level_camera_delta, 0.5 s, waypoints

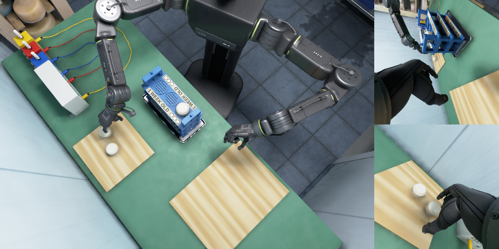R -308 1012 279, 0 100 1, -75 1 -66, 48, tips 12 -2 104, 13 80 106, 5 37 62, -9 34 55, -18 33 50. L 183 916 180, -29 76 -58, 89 -1 -45, 30, tips 13 -10 104, 13 -68 106, 5 -37 62, -8 -34 56, -18 -32 50. Base. Camera 1123, 1 96 27, 100 -1 0

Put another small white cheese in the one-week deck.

R440543490499500501499t500500500i500500500m500500500r500500500l500500499 L500500500t500500500i500500500m500500500l500500500 B500500500
